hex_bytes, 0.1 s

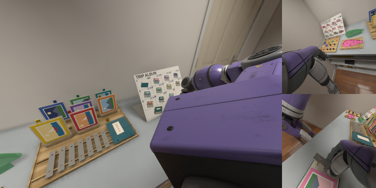R 233 413 387, 23 95 -21, -84 8 -53, 18, tips 16 30 124, 21 64 125, 4 63 125, -13 62 122. L -330 102 -356, 0 100 0, 91 0 -42, 96, tips 15 12 123, 21 -106 124, 4 -106 125, -13 -107 122. Base. Head -65 30. Camera 464, 0 50 87, 100 0 0

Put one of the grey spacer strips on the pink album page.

80A8097F77C97CC7FDF78800800800800800800800800800800800800800800800800800800000800800800800800800800800800800800800800800800800800
